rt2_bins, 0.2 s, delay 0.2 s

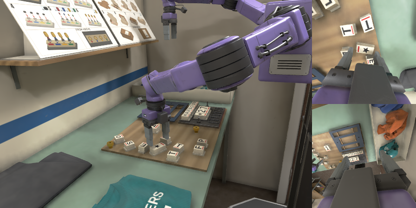R 596 -215 399, 0 0 -100, 0 -100 0, 94. L 442 315 64, 0 0 -100, 46 89 0, 64. Base. Camera 118 952 452, 43 -84 -33, -90 -44 -5

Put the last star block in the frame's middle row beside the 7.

0 128 128 128 128 128 128 0 128 128 128 128 128 128 81 128 128 128
